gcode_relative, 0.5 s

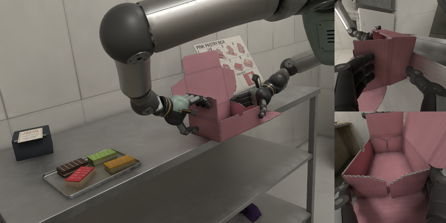R 473 -93 839, 7 95 -29, 100 -7 1, 126, tips 0 -85 139, 23 73 146, 0 75 146, -23 74 146. L 466 155 892, 1 -89 -45, 2 45 -89, 63, tips 0 41 145, 23 -39 146, 0 -40 147, -23 -39 147. Base. Camera -222 851 1214, 74 -61 -29, -66 -75 -10

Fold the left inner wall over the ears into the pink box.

T2 G91 G1 X-2.4 Y-40.4 Z-14.2 A15.6 B-0.7 C-0.4 S17.9
T2 M100 (thumb) 0.0 -31.8 -8.6
T2 M100 (index) 0.0 18.7 -2.9
T2 M100 (middle) 0.0 17.6 -2.7
T2 M100 (ring) 0.0 17.9 -3.5
